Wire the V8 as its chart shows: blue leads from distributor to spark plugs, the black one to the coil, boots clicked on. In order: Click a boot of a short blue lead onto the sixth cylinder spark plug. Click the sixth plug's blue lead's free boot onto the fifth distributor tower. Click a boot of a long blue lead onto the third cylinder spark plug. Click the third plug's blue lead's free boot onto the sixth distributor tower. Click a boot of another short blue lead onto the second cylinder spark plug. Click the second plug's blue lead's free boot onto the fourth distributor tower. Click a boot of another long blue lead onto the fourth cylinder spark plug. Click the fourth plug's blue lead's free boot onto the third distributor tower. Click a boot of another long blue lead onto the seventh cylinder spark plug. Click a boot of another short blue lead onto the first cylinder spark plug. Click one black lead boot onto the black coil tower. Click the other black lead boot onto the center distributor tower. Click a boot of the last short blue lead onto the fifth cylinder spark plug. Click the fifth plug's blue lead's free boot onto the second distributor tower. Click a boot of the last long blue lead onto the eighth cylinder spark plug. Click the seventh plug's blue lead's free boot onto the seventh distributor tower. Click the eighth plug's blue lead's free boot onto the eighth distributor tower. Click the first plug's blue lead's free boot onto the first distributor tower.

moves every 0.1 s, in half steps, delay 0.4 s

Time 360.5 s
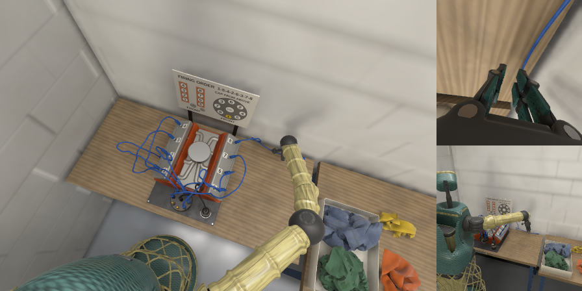C566 R620802367528596503529488595024e584689261

hold
R507516515 B500500500
R515534531
R520548543
R522552544
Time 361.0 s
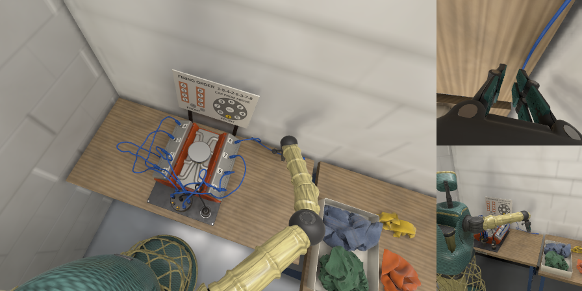C566 R620802367528596503529488595024e585689261

R520550528
R514544511
R510528502
R504516502
R503508503
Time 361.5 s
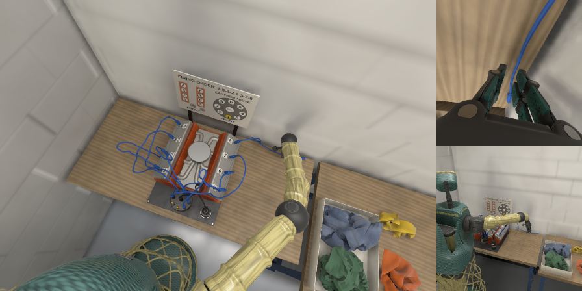C566 R625813376527596503530489595024e572704274

R500506500
hold
R500506500
hold
hold
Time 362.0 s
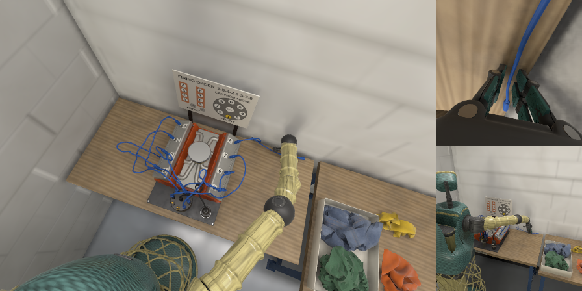C566 R627819376528596503529488595024e569709276

R498506501500500500476
hold
hold
hold
hold
hold
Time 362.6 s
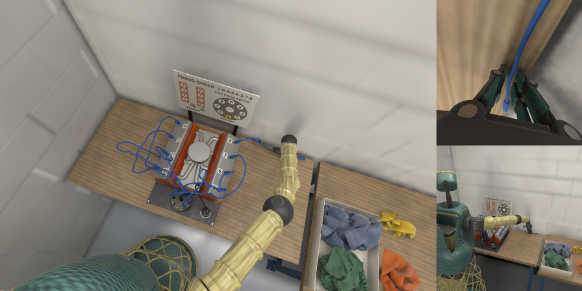C566 R627820377527596503529489595006e568709277

R497486490
R492470481500498497500
R486460467500496500500
R478462456500494503500
R470468444500492503500
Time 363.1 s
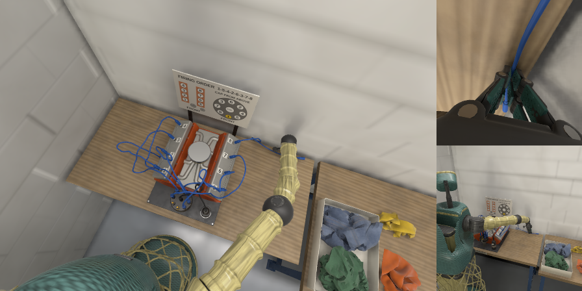C566 R627819376528596503529488595006e570708275

R463474432498492501500
R455482416498490501500
R449492402498486501500
R449504402498486501500
R451514411498488501500e536490424
